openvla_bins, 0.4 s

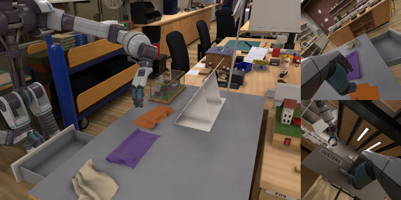R -563 252 1218, 80 58 -16, 40 -71 -58, 0, tips 23 48 152, 33 66 155, 6 67 154. L -53 6 1160, 3 90 43, 21 -43 88, 42, tips 21 -27 153, 30 -89 155, 6 -89 154. Base. Camera 1506, -3 -90 -44

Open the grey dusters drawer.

126 127 128 128 128 128 2 128 121 130 129 134 129 128 131 129 128 128 128 128 128 128 90 128 128 128 128 128 128 128 128 128 128 128 128
